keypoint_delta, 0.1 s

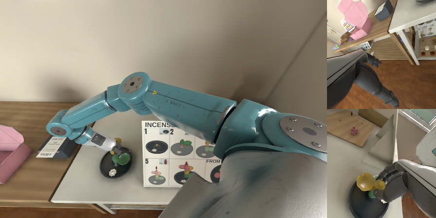R -227 500 293, -5 97 22, 95 12 -30, 22, tips 15 30 124, 24 66 125, 6 67 125. L -366 553 -160, 4 100 -4, 71 -6 -70, 96, tips 15 12 123, 21 -106 124, 4 -106 125. Base. Head -45 42. Camera 618, 0 67 75, 100 0 0

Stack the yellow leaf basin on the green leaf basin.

R494518492514502495486499505t502519494i498490497m500490496 L500500500 B500500500 E501500
